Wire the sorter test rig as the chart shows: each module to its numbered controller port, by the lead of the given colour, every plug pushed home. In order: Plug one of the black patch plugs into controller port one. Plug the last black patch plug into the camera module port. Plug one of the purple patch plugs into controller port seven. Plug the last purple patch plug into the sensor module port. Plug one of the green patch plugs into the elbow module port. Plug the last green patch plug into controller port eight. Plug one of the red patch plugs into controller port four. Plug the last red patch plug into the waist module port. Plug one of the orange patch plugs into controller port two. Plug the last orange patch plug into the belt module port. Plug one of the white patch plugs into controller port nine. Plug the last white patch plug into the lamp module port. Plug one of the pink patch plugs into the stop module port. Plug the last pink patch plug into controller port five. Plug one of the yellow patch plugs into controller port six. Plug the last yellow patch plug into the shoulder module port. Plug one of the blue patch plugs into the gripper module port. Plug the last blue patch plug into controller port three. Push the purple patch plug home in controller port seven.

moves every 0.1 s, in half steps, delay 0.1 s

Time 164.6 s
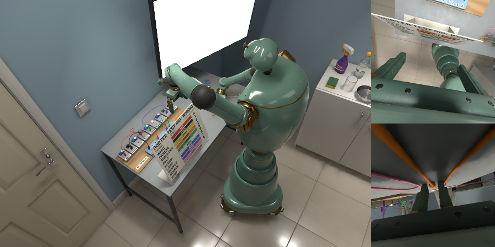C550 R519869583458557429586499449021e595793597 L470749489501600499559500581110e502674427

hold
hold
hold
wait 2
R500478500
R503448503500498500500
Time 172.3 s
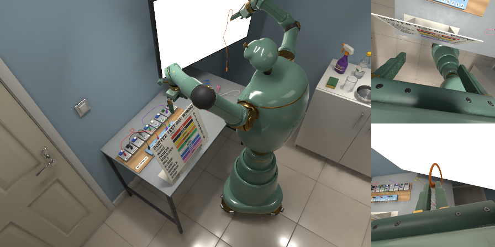C550 R553717638431562538548500587011e645731620 L470749489501600499559500581110e502675427

hold
hold
hold
hold
hold
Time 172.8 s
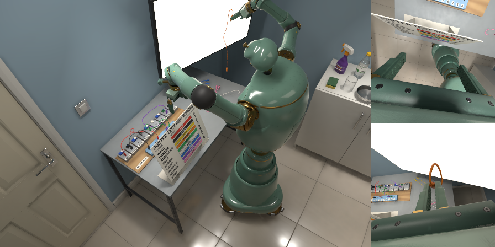C550 R553717638431562538548500587011e645731620 L470749489501600499559500581110e502675427

hold
hold
hold
hold
hold
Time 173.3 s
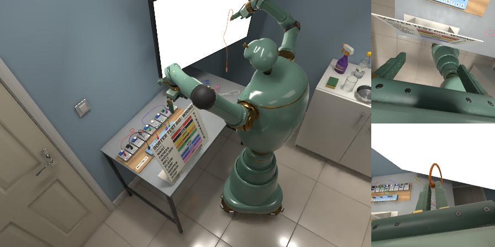C550 R553717638431562538548500587011e645731620 L470749489501600499559500581110e502675427

hold
hold
hold
hold
hold
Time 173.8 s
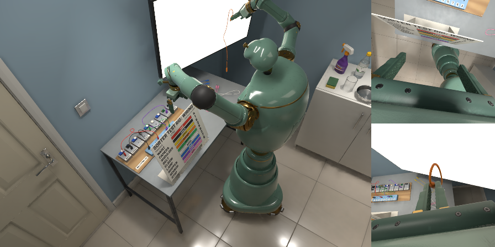C550 R553717638431562538548500587011e645731620 L470749489501600499559500581110e502675427

hold
hold
R487506481497498495500
R472514462494498489500
R452522442493498486500
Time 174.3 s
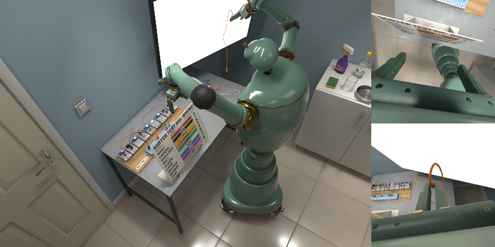C550 R552717637432563537548501588011e643731621 L471749489501600499559500581110e502675427

R438528425492498485500
R433530418492496485500
R435530417493496486500
R439534415495496488500
R443540413494494489500
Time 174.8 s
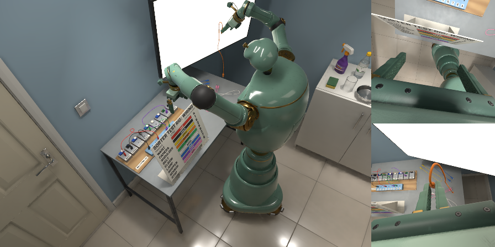C550 R535725616441575531546500589011e623727625 L470749489501600499559500581110e502674427

R452550415494494489500
R460558418494494489500
R467566419495494490500
R475570420495494490500
R479574421494494489500
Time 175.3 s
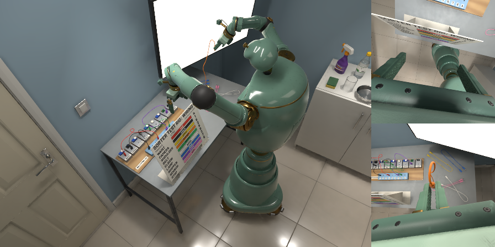C550 R524741593448582524542500591011e604724624 L470749489501600499559500581110e502674427

R480574419494494489500
R479574421495494490500
R479574423497494492500e429526478
R477580432497494492500e433544479
R473586445497494492500
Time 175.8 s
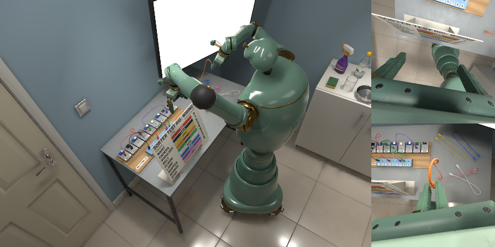C550 R518761572455587519537499593011e587728620 L470749489501600499559500581110e502674427

R467592471495494490500
R462594498497496492500
R459596523497496495500
R459594536497494495500e511590491
R458592543497494495500
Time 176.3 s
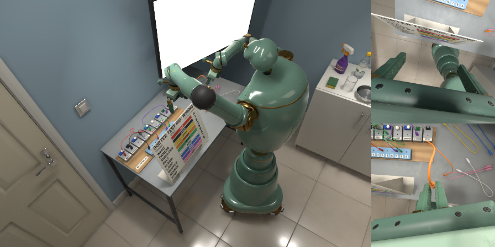C550 R509784568461591514533500594011e577746616 L470749489501600499559500581110e502675427

R459590544498496496500
R459590544498496496500
R459588544500496494500
R463578539
R470566535500498500500
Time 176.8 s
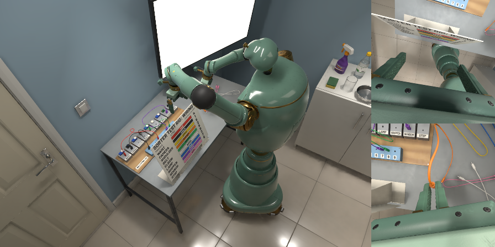C550 R497811580467594510529500596011e578764611 L470749489501600499559500581110e502674427

R475552529500498500500
R482538524
R490520515500500500500
hold
hold
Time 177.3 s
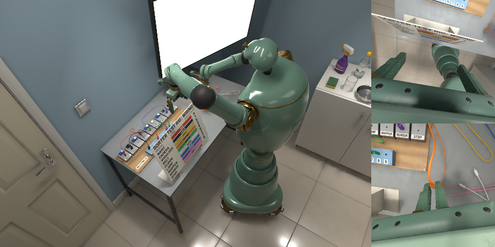C550 R492822585467594509528500596011e577770607 L470749489501600499559500581110e502674427

R502498501
hold
B501501502
B504503508
B508505517
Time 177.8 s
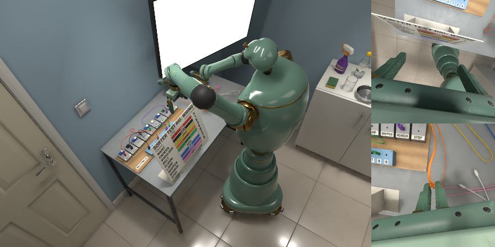C550 R491822584467594509528500596011e577770607 L470749488501600499558500581110e502674427

B511508526
B515512533
B519514540
B521516547
B523518552
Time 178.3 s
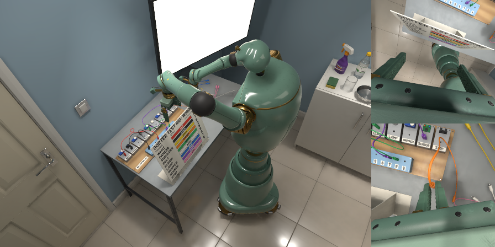C550 R474821574466594506518500598011e557770605 L463749476501600499550500587110e501674418

B525519555
B526520558
B527521560
B527521559
B526521558
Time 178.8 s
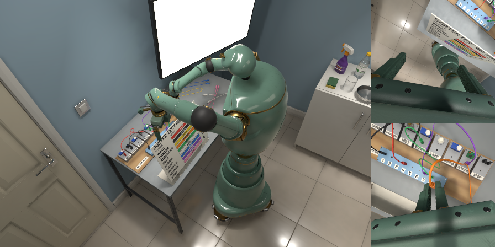C550 R440822544466594498495500600011e517770595 L451749446501600500529500596110e501674400

B525520556
B523518552
B521516547
B518514540
B515512533
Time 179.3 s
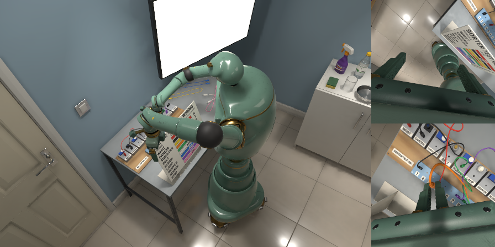C550 R417822513467594492476500597011e482770577 L447749419501600500510500600110e505674383

B512509526
B508506518
B504503509
hold
hold
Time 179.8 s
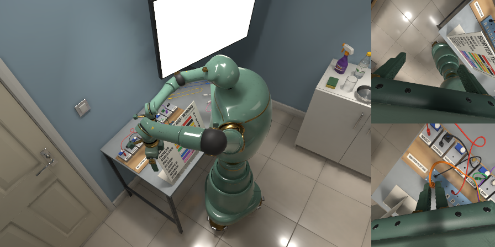C550 R410822500468594489469500595011e468770567 L447749409501600500503500600110e508674376

hold
hold
R494506519500510500500
R489514540499522502500
R488532548498542509500
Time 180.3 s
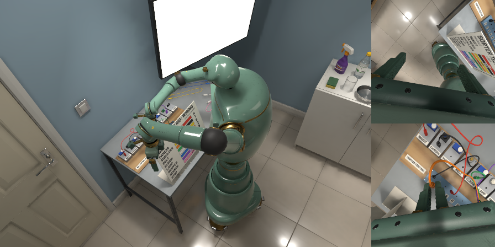C550 R409822503467594491474500597011e468770568 L447749409501600500503500600110e508674376

R492548543500554518500
R499566526501546533500
R508576507501528541500
R516580490502512531500
R522578484
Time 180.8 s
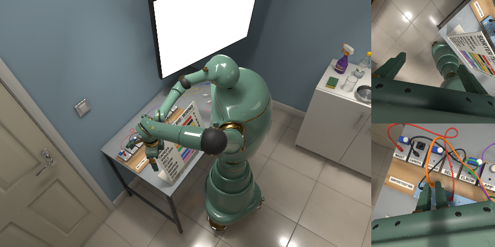C550 R409839510445584505509500600011e475779569 L447749409501600500503500600110e508674376

R520566486e513526482
R516552488e507516485
R511528494
hold
hold
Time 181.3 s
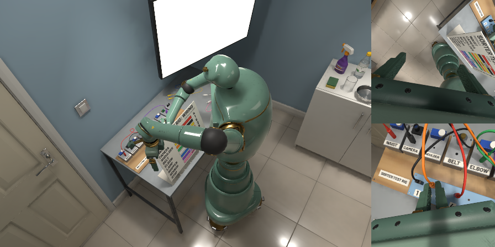C550 R412852507443582505509500600011e479787565 L447749409501600500503500600110e508674376

R500500500
R500502497
R497506492499500502500
R495510488
R497512492
R498512499
